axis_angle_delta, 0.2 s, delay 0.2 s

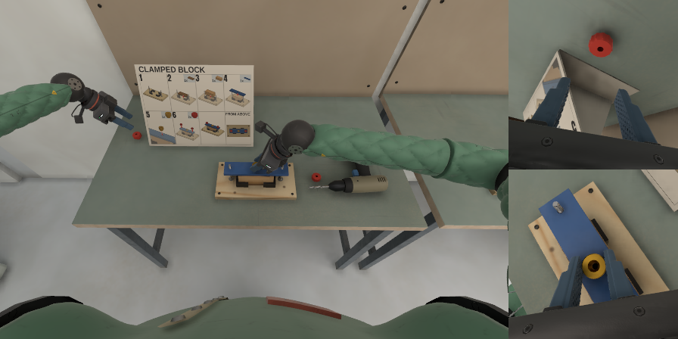R 599 -4 886, 20 51 -84, 93 -37 0, 27. L 812 484 875, 18 -49 -85, 94 35 0, 54. Base. Head 0 54. Camera 136 3 1513, 58 0 -82, 0 -100 0

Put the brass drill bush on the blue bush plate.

right position: 0.0 0.0 -0.5; gripper: 2.2
left position: 0.0 0.0 0.0
base: 0.0 0.0 0.0
head: 0.1 -0.1
